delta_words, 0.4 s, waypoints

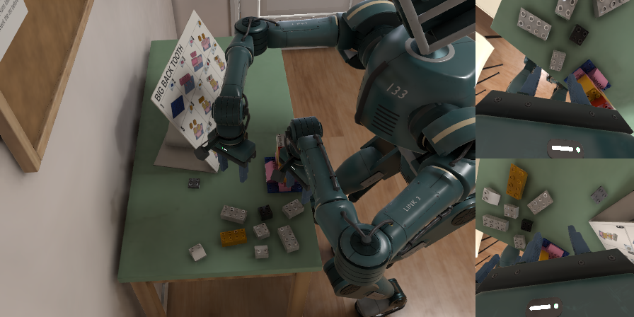R -37 850 694, 1 100 0, -79 1 61, 51. L 123 880 652, 0 100 -1, -54 1 84, 51. Base. Camera 1694, -2 76 65, 100 3 0

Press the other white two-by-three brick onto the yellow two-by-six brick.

R left 57 down 16 near 37 cw 12 tipleft 1 L left 4 down 31 away 8 cw 1 B500500500
